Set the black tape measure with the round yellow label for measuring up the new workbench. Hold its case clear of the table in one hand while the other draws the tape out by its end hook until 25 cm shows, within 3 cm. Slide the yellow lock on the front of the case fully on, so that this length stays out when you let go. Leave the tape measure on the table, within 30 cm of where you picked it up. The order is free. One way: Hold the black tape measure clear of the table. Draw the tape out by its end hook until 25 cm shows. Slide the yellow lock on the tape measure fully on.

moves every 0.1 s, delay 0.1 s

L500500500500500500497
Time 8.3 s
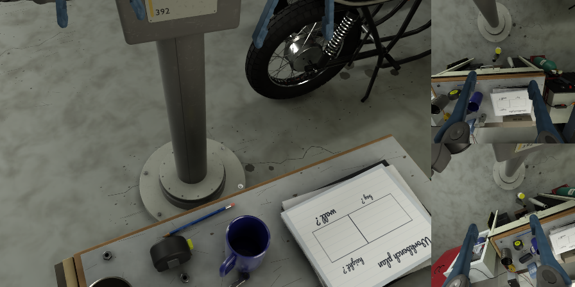C555 R449607395500600500599500516124e375578382 L539617394500600500599500516124e606580435

R501502497501504499500 L498502498500497501500
R502506491503510498497e494503502 L496505494501493503491
R504511483505519497500e491510500 L492509488502488506500
R505516475506526496497 L489513483503483508494
R506518471508531495500 L486515480504480509500
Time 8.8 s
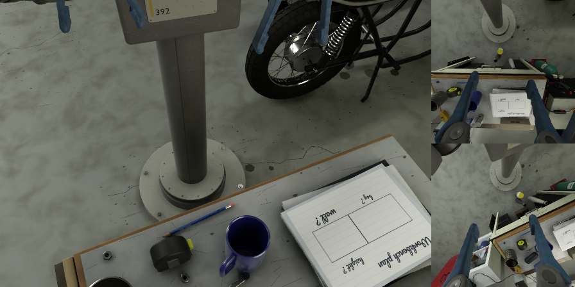C555 R450610391503600504600497498119e373581382 L536620391494600501596505528109e606584432

R507520469508534494497 L485516478504478510494
R507520468508535494500 L485516478504477510500
R507520468508535494500 L486516478504477511494
R507520468508534494500 L485516478504477511500
R507520468508534494496 L485517478504477511495
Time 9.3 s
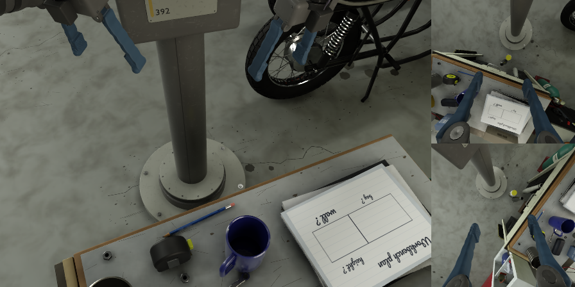C555 R453618377516598512586492449116e369593379 L530626382479598504580515558097e606595426

R507520468508534494500 L485516478504477510500
R507520467508535494500 L486516477503477510494
R507520467508535494500 L486516477503478510500
R508520467508534494496 L485516477503478510494
R508520467508534494500 L485516477504478511500
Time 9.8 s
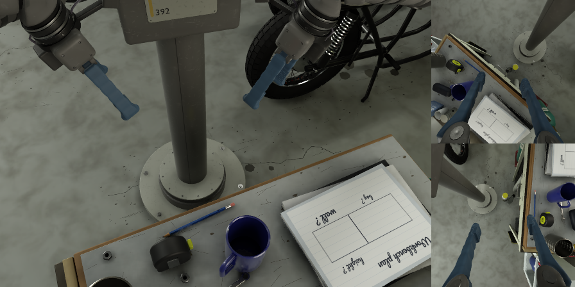C555 R456627364531594512549495413108e366605378 L524633372464593499554521582080e605607422

R507520467508534494497 L485516477504477511494
R507519467508535494500 L486516477504477511500e498533495
R507519467508535494500 L486516477503477510494
R507520467508535494500 L486516477503477510500
R506520466508535494496 L486516477503477510494
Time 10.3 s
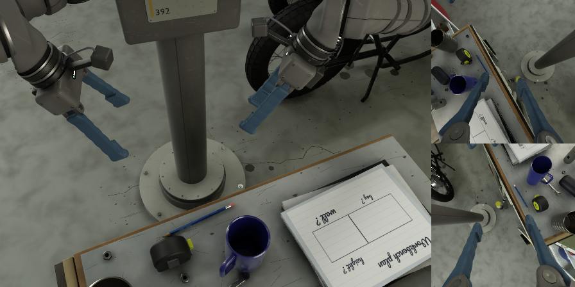C555 R459635349543590504500505400105e364614379 L518640362452587490520521596068e604619420

R506520466508535494500 L486516477504477511500
R506520466508535494500 L486516477504477511492
R507520467508534494500 L486516477504477511500
R507520467508534494493 L486516477504477510489
R507520466508534494500 L486516477504477510500
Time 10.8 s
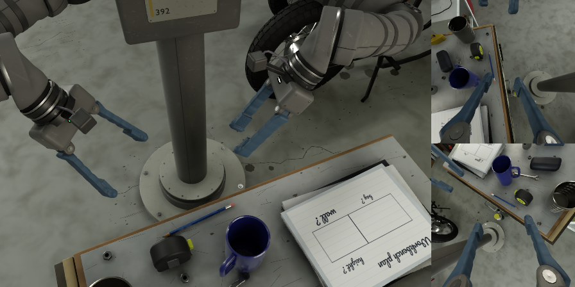C555 R462644335550586491453519414094e364622379 L511647353444580478484516597042e602631419

R506520466508535494500 L486517477504477510497
R507522465508535494500e509521496 L486518477503477510500
R508524465508535494500 L487519476503477510500
R512529465508532494500 L488522477503478510500
R515535467506528495500 L489526479503480509500
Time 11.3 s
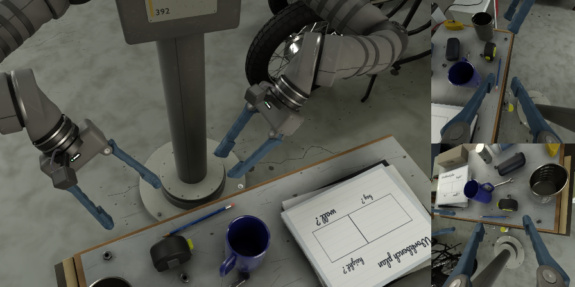C555 R465653320549584477420533450094e368631377 L506655343443574463451505587039e598642418

R517536473504520497500 L491527485502485507500
R516532481 L495524492
R511522490 L498517497e496516505
hold
R502504499
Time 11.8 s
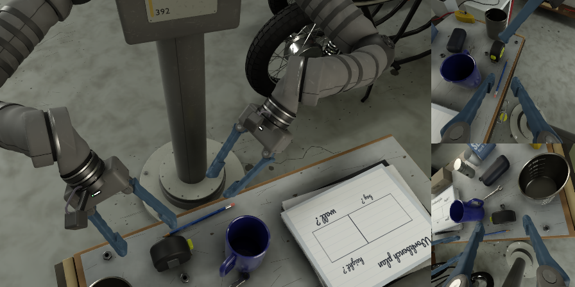C555 R471665312547584471413537466094e374637375 L503664339444571457440500580039e596650420

hold
hold
hold
R506509498 L500500500
R512518496500501499500
R518529493
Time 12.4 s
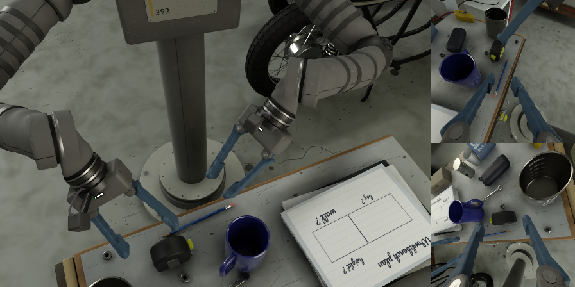C555 R472668312547583471414537466094e375639374 L503664339444571457440500580039e596651420

R519533491
R517529492500500500500
R513522493
R507512496
hold
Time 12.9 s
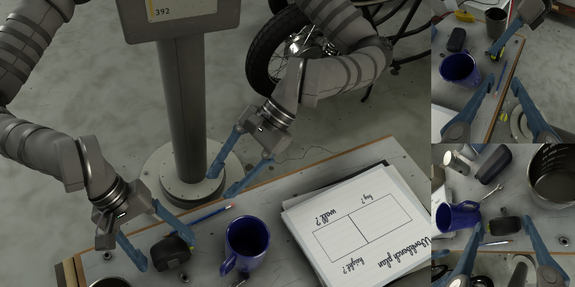C555 R479679309547583471413538467094e381644373 L503664339444571457440500580039e596651420

hold
R500500500500500500460
R500500500500500500460
R500500500500500500460
hold
hold
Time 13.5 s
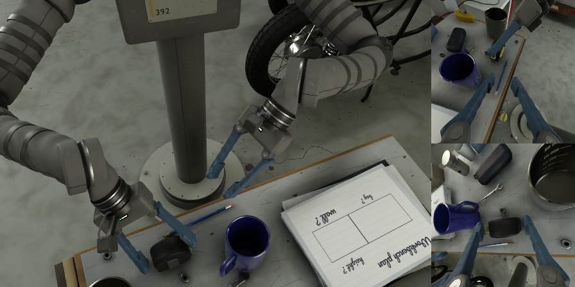C555 R479679308547583471413537467076e381644373 L503664339444571457440500580039e596651420

R500500500500500500460
R500500500500500500490
R500500500500500500490
R500500500500500500490
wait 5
R500490500
R500479500
R500462500
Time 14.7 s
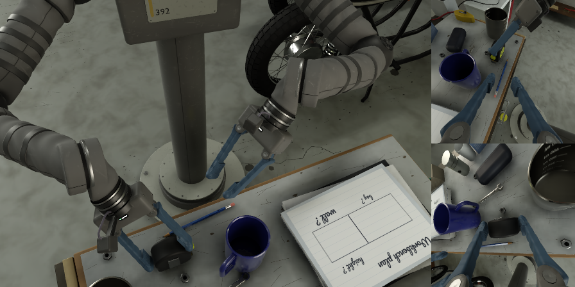C555 R479678308547583471413538467074e381643372 L503664339444571457440500580039e596651420

R499452501500499500500 L499501499
R497448504500495500500 L492504494
R495452508500491500500 L483508487
R492466512500486500500 L471513477500501500500
R490481514500483500500 L464516471
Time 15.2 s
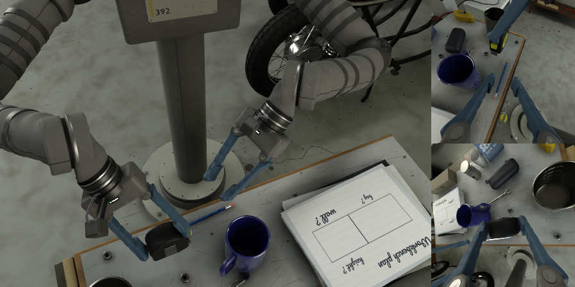C555 R478659310549583474416537461074e380633370 L500665336444571457440500580039e591651416

R490493513500484499500 L465516473500502500500
R492497510500487499500 L472512479
R495499507 L484507487
R497499503500496500500
hold
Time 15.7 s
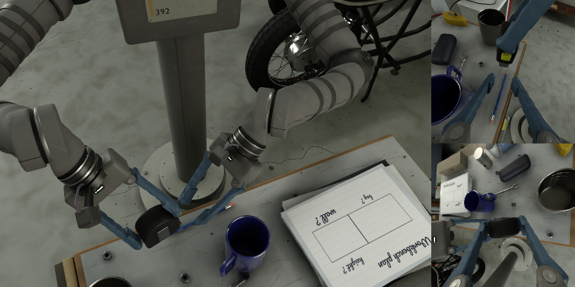C555 R475656315553583484425538446074e377632372 L488671327443571459442500581039e581652409

R500499500
hold
hold
L497500498
L494500496499500501500
L490500493
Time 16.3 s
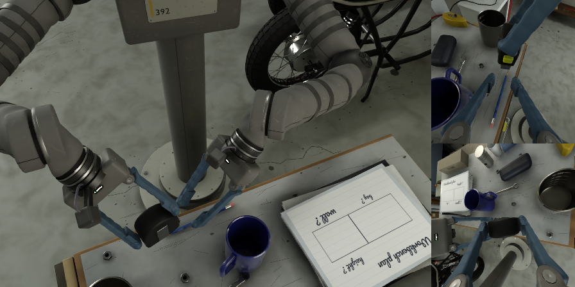C555 R475656315553583484425537445074e377632372 L487671326443571458442500581039e581652409

L488500491
L488499491499500500500
L488499491499500500500
L491499493
L493500495
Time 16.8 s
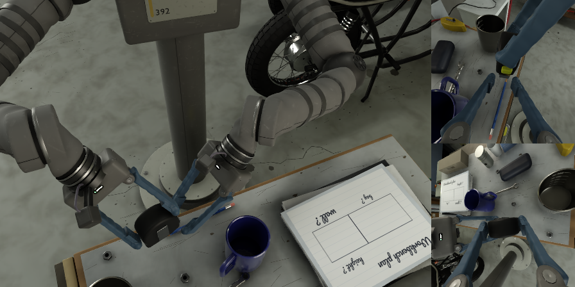C555 R475656315553583484425537445074e377632372 L483671322442570458442501581039e576652406

hold
hold
hold
L500500500500500500460
hold
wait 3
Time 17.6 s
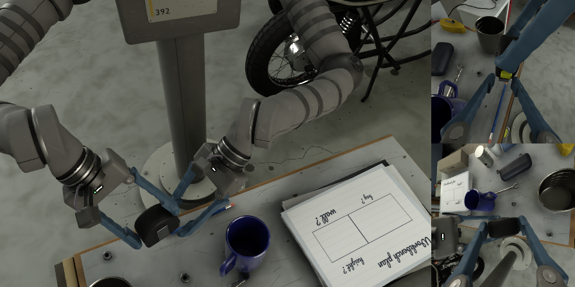C555 R475656315553583484425537445074e377632372 L482671322442570458442501581031e575652405

hold
hold
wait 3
L504500503
R500500499 L510500506
R500500497 L520500512
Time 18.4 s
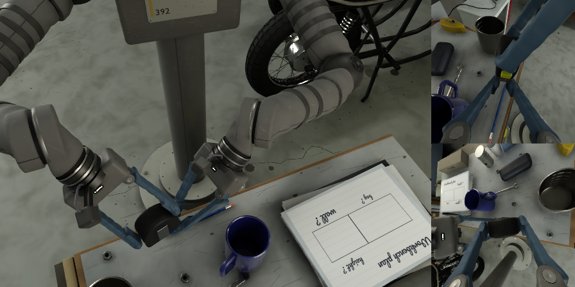C555 R475656315553583484425538446074e377632372 L483671322442570458442501581014e576652406

R500499496 L529500517
R500499495 L538500522
R500499494 L544500526e537506529
R500499493501500500500 L550500529501500500500e540505534
R500499492 L554500531e541503538
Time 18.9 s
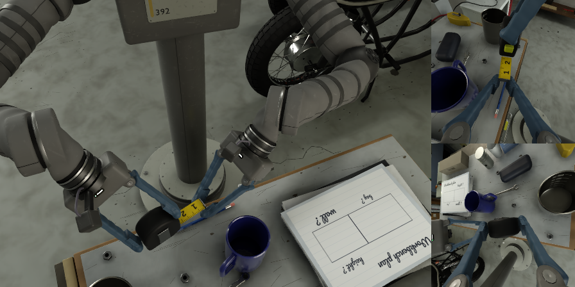C555 R475656313554583485425538446074e379632371 L498671331442570458442501581014e590654416

R499499492 L556500533
R500499492 L556500533
R500499493 L554500532501499499500
R500499493 L551500530
R499502494501500500500 L545502527502499499500
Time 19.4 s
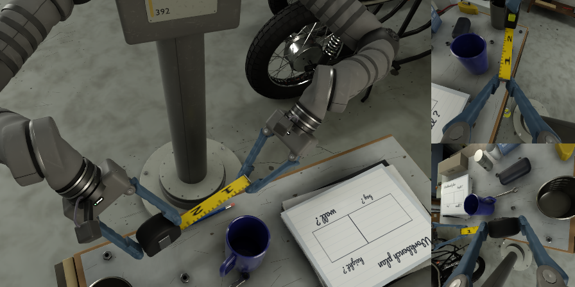C555 R476657310554583485425539446074e381631370 L521671345442570458442501581014e607653435

R499506494501500499500 L539504523
R499512495 L530509518502500498500
R499518497501500498500 L522513512502500498500
R499524498502500498500 L512518507502500497500
R498528499502500497500 L506520504502499497500
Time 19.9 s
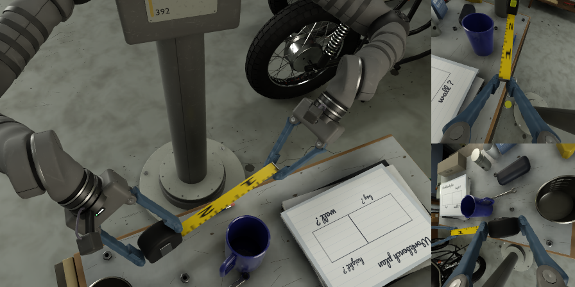C555 R476662308555582487426541447074e381634370 L534675352444572460442500581014e614651445

R498530499502500497500 L503522502502499497500
R498530499502500497500 L502522501502500497500
R498528499502500498500 L501521501502500497500
R498525500502500498500 L501519501502499498500
R498519500501500498500 L500515501502500498500
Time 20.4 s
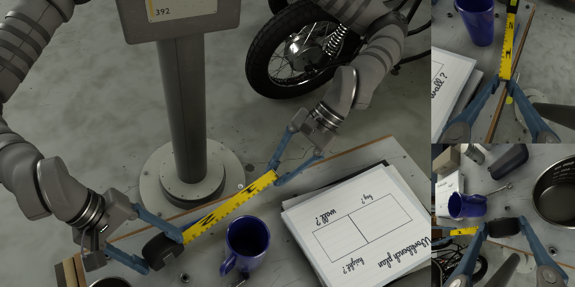C555 R476675308559580489428546448074e380642372 L534684353447576462442500581014e613653446

R499513500 L501510500
R499507499
L500503500
hold
hold
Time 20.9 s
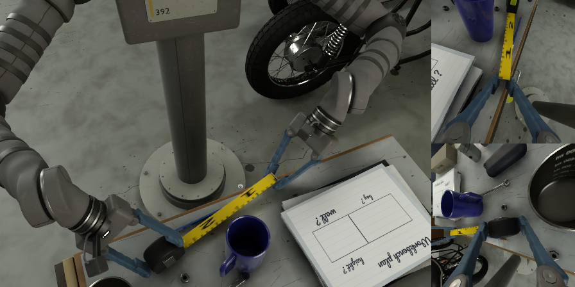C555 R476678308559580489428546448074e380643373 L534686352448576462442500581014e613654446

hold
R498502499501500500510
R498502499501500500506
R498502499499500501500
R498502499497500504500 L501500500
R500501501494500508500
R499502500491500513500
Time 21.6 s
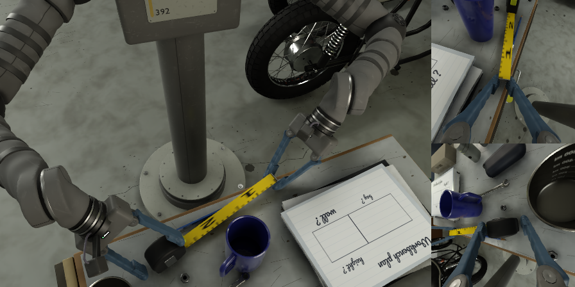C555 R475678308557581488427544447081e380642373 L534686352448577462442500581014e613654446

R500503501489500516500
R500503501488500518500e509487492
R500504501488500517500
R500504500489500516500
R500505500490500514500
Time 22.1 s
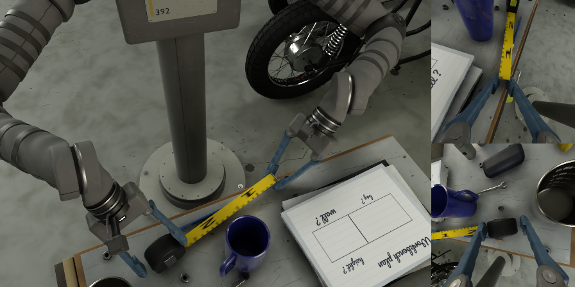C555 R476677308539588474421518442081e383636370 L534687352448577463442500581014e613654446

R500505500492500513500
R499504500493500510500
R499505500495500508500
hold
hold
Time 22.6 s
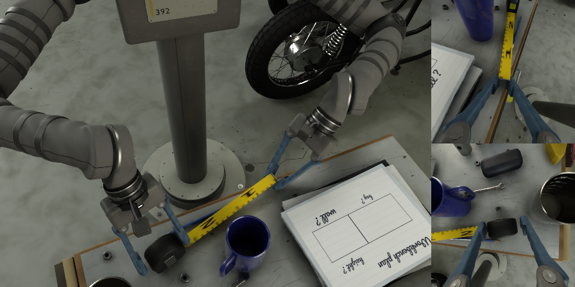C555 R476677308527590465419501441081e386633368 L534687352448577463442500581014e613654446

R498507500499501503500
hold
hold
hold
R499507500502500499460
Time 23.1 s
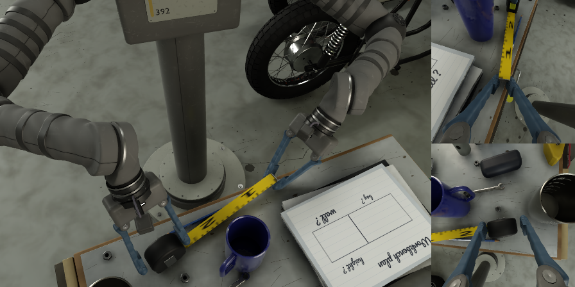C555 R476677308525590464419500442081e386633368 L534687352448577463442500581014e613654446

R500507500504500496460
R500507501504500496460
L500499500500499500529
R497505499500500501460
R498505499500500501490
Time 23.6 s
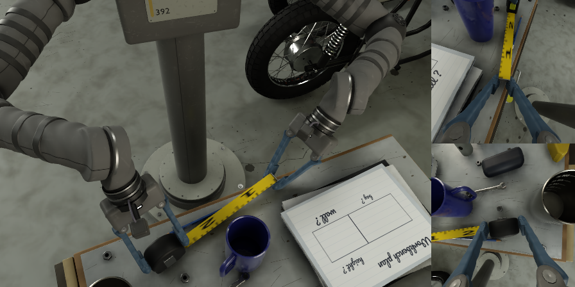C555 R477677308530590468419506441072e385634368 L534686352448577462442500581014e612654445

R498505499500500501490
R498505499500500501490
hold
hold
R500505501500500502500
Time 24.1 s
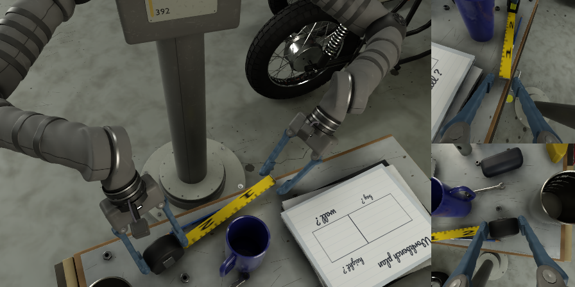C555 R476677308529590467419504441072e385634368 L534686352448577462441500581043e613654446

R501506502498500503500 L500499500500500500504
R502506502497500505500 L502495501
R502506502497500505510 L504490503500500500510
R501505502499500503509 L507483505
R501504501500500501500 L508478506500500500506
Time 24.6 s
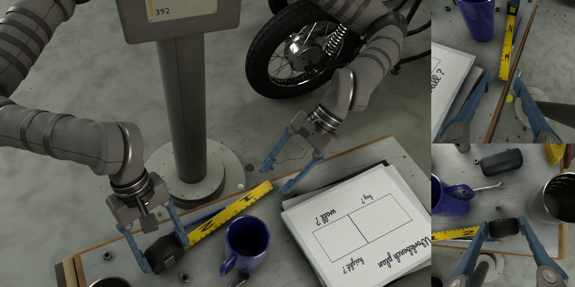C555 R477678309523590463419496441072e387632367 L535683353448577462441500581053e614652446

L509475506
R501503502 L510474507500500500506
R500498503 L510474507
R498491505 L510474507500501500506
R496478507 L510474507
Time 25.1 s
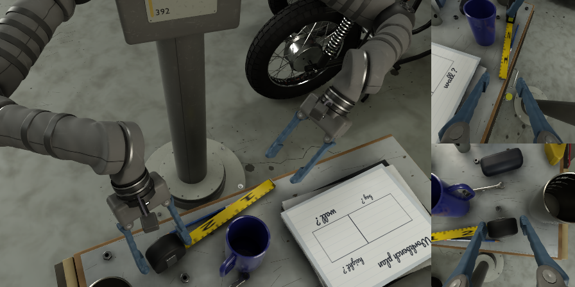C555 R477677309523590464419497441081e387632367 L540673356448577462441500581071e617647448

R494465509500500500519 L509474507500500500503
R493456511 L507478506
R493453512500500500531 L506484505
R493458511 L504491503
R494468508 L502496501
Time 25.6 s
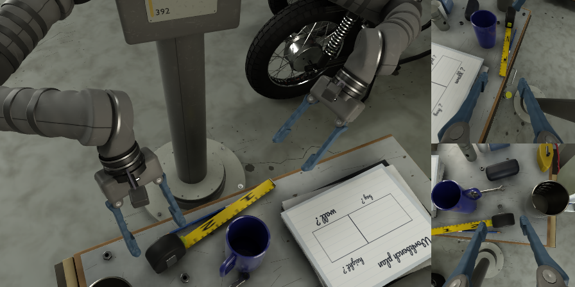C555 R474660313523590463419497441081e384623368 L543664359448577462441500581074e619642450

R497481505
R499491502
hold
hold
hold
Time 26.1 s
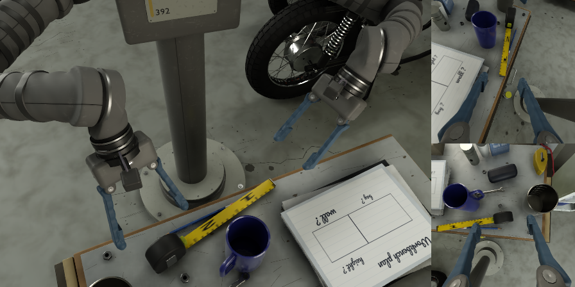C555 R473655315523590463419497441112e383620368 L543664359448577462441500581074e619642450

hold
hold
hold
hold
hold
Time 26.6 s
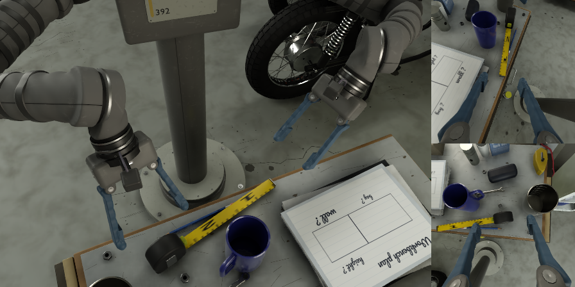C555 R473655315523590463419497441112e383620368 L543664359448577462441500581074e619642450

hold
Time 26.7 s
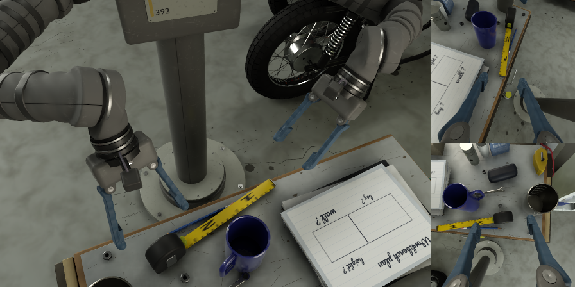C555 R473655315523590463419497441112e383620368 L543664359448577462441500581074e619642450

hold
hold
hold
hold
hold
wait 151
done
